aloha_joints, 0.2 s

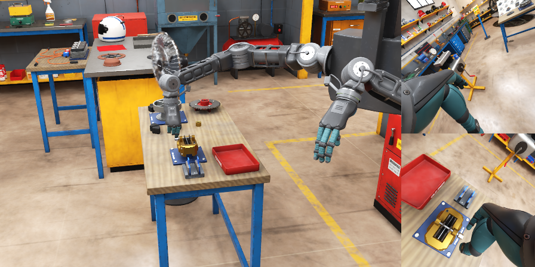R joints 33 87 -46 70 99 -74 -70, 384 -699 133, -31 -37 -88, 57 67 -48, 22, tips 15 21 124, 15 72 126, 6 44 74, -10 40 66. L joints 76 30 -60 102 48 -97 58, 584 86 347, 0 0 -100, -100 0 0, 96, tips 15 12 123, 21 -106 124, 4 -106 125, -13 -107 122. Torso joints 380. Camera 1613 518 850, -69 -60 -39, -65 76 -2
[1.331, 0.520, -1.045, 1.786, 0.843, -1.700, 1.010, 1.00, 0.015, 0.012, 0.123, 0.021, -0.106, 0.124, 0.004, -0.106, 0.125, -0.013, -0.107, 0.122, 0.581, 1.512, -0.799, 1.220, 1.736, -1.299, -1.217, 0.23, 0.015, 0.021, 0.124, 0.015, 0.072, 0.126, 0.006, 0.044, 0.074, -0.010, 0.040, 0.066, 0.380]

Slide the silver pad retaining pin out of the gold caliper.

[1.331, 0.521, -1.045, 1.787, 0.844, -1.700, 1.010, 1.00, 0.015, 0.012, 0.123, 0.021, -0.106, 0.124, 0.004, -0.106, 0.125, -0.013, -0.107, 0.122, 0.561, 1.514, -0.812, 1.230, 1.747, -1.269, -1.223, 0.14, 0.015, 0.026, 0.124, 0.015, 0.066, 0.126, 0.006, 0.044, 0.075, -0.010, 0.040, 0.067, 0.380]
